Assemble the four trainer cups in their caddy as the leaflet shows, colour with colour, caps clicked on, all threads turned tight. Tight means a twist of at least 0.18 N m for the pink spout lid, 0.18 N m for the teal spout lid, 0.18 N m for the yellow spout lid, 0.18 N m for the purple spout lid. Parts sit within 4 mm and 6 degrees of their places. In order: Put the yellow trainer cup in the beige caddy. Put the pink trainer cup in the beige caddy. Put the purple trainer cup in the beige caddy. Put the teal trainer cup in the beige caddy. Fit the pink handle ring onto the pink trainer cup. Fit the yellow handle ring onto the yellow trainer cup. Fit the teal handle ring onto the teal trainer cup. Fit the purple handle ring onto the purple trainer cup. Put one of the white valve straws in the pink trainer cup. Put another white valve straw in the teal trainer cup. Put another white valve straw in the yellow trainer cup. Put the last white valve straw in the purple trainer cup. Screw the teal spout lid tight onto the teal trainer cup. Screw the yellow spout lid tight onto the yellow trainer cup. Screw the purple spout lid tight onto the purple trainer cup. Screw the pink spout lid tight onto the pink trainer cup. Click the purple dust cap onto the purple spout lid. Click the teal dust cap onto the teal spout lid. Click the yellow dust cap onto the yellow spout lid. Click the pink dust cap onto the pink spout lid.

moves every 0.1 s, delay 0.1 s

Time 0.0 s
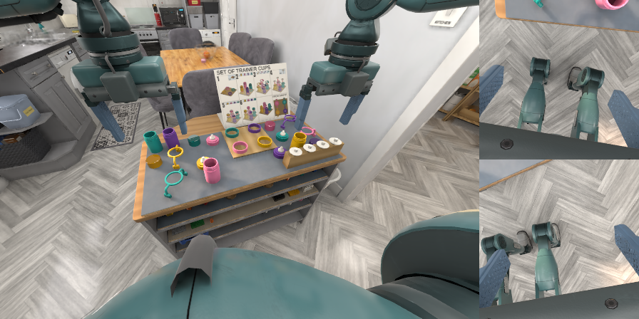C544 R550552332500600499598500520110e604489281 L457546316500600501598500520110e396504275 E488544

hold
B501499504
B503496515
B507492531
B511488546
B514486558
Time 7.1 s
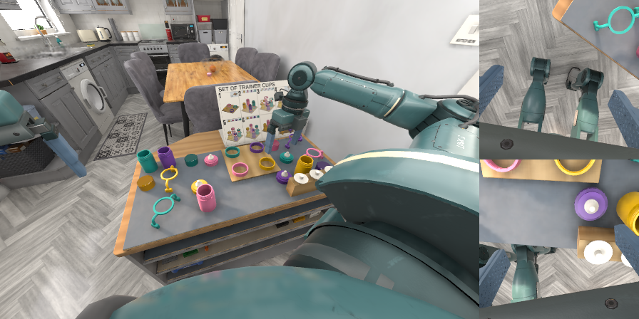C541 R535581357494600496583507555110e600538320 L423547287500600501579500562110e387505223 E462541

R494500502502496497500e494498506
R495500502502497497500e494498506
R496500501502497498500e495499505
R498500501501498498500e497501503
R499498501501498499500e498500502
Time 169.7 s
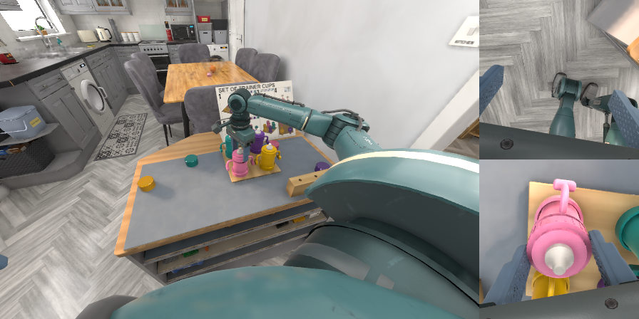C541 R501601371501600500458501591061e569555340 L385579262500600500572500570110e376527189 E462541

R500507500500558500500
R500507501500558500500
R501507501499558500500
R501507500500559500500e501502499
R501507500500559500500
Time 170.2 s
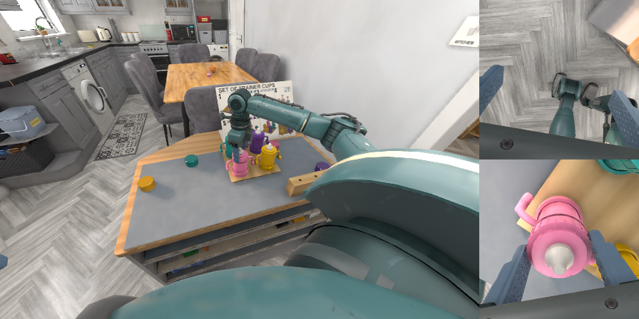C541 R501601371501600500556500583061e568557339 L385579262500600500572500570110e376527189 E462541

R501507500500559500500
R501507500500558500500
R501507500500558500500
R501507500499558500500
R501507500499558500500
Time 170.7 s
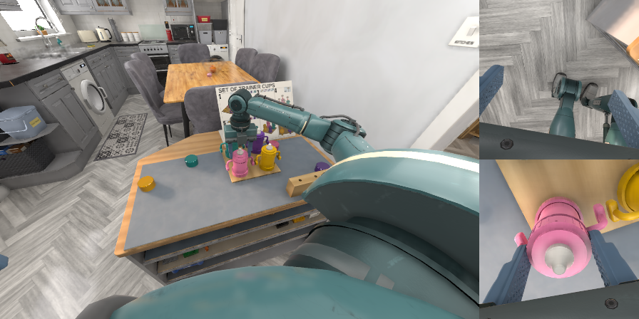C541 R502602371501600500600499494061e568559339 L385579262500600500572500570110e376527189 E462541

R501507499499558500500e501503499
R501507499500558500500
R501507499500559500500
R501507499499559500500
R500507499499558500500
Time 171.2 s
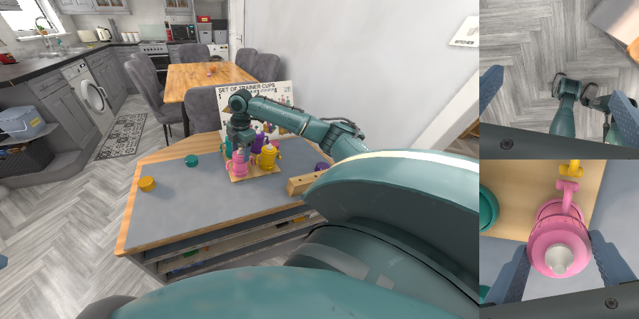C541 R502602371501600500546500411061e568561338 L385579262500600500572500570110e376527189 E462541

R500507499499554500500
R500507499500536500500
hold
hold
hold
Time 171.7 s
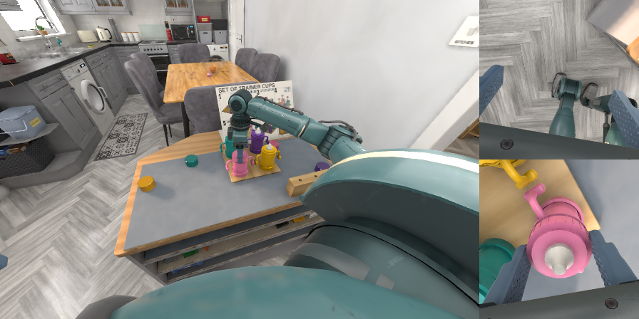C541 R502602371501600500496500400061e568562338 L385579262500600500572500570110e376527189 E462541

R500503500
R500501500499500500512
R500500500
hold
hold
R501498500
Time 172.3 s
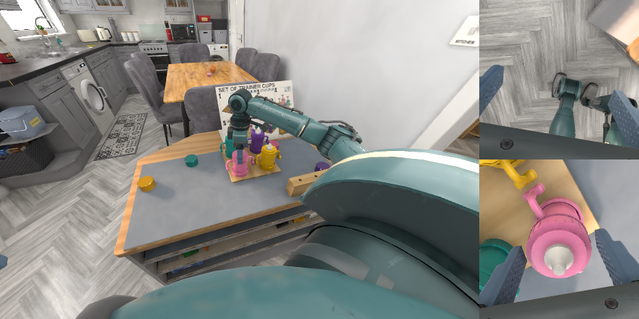C541 R502602370501600499496499400073e567562338 L385579262500600500572500570110e376527188 E462541

R501492500500495500500
R500486500500486500500e501491502
R499488500501469500500
R500495500501453500485
R500500500500445500500
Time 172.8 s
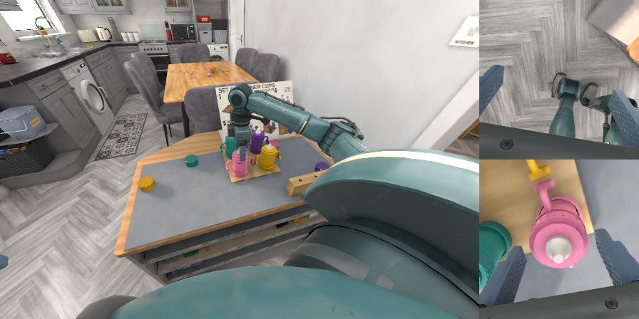C541 R502598370501600500536500407067e568559339 L385580262500600500572500570110e376527188 E462541

R500500500499443500500
R500500500500443500500
R500501500500443500500
R500500500500443500500
R500500500500443500500e502494501
